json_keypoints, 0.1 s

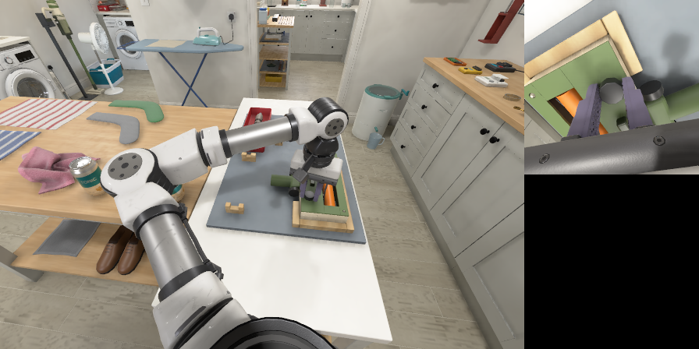R 655 -70 78, 0 0 -100, 26 96 0, 25. Base. Camera 252 10 515, 73 9 -68, 12 -99 0
{"arm": {"points": [654.9, -70.3, 198.5, 649.5, -92.3, 78.5, 661.4, -48.6, 78.5]}, "base": [0.0, 0.0, 0.000]}

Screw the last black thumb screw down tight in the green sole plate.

{"arm": {"points": [654.9, -71.2, 198.6, 648.3, -77.7, 78.5, 662.6, -63.4, 78.6]}}
